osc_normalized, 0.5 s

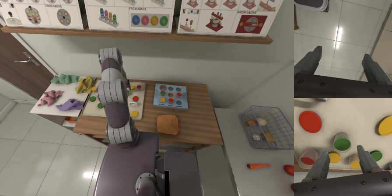R 175 -625 94, 5 -20 -98, 97 25 0, 64. L 322 432 191, 0 0 -100, 0 100 0, 94. Base. Head -86 57. Camera -54 -70 840, 4 -54 -84, -100 -7 0

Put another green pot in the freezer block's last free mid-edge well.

[0.004, -0.009, -0.147, 0.000, 0.000, 0.000, -0.37, -0.001, 0.002, -0.001, 0.000, 0.000, 0.000, -1.00, 0.000, 0.000, 0.000, 0.000, 0.000]
